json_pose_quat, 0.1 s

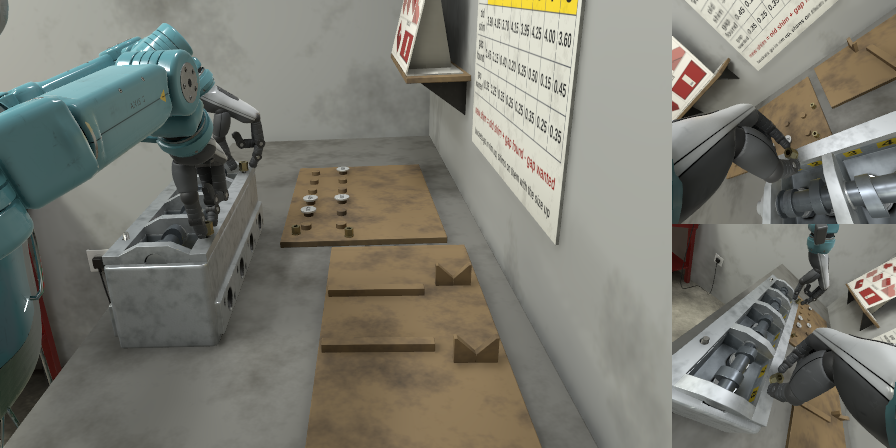R 456 -52 152, 0 0 -100, 30 95 0, 10, tips 15 29 125, 15 65 125, 6 44 71. L 495 233 152, 0 0 -100, -98 -20 0, 10, tips 15 -29 124, 16 -65 125, 6 -43 73. Base. Camera 552 -779 430, 10 92 -38, 99 -12 -4
{"right": {"position": [0.456, -0.052, 0.152], "rotation": [0.002, -0.151, -0.989, 0.002], "gripper": 0.010, "thumb": [0.015, 0.029, 0.125], "index": [0.015, 0.065, 0.125], "middle": [0.006, 0.044, 0.071]}, "left": {"position": [0.495, 0.233, 0.152], "rotation": [0.000, -0.774, 0.633, 0.001], "gripper": 0.010, "thumb": [0.015, -0.029, 0.124], "index": [0.016, -0.065, 0.125], "middle": [0.006, -0.043, 0.073]}, "base": [0.000, 0.000, 0.000]}

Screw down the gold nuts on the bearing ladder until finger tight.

{"right": {"position": [0.457, -0.053, 0.151], "rotation": [0.001, 0.084, -0.996, 0.002], "middle": [0.006, 0.044, 0.073]}, "left": {"position": [0.496, 0.233, 0.152], "rotation": [0.000, -0.899, 0.438, 0.001], "thumb": [0.016, -0.029, 0.124]}}
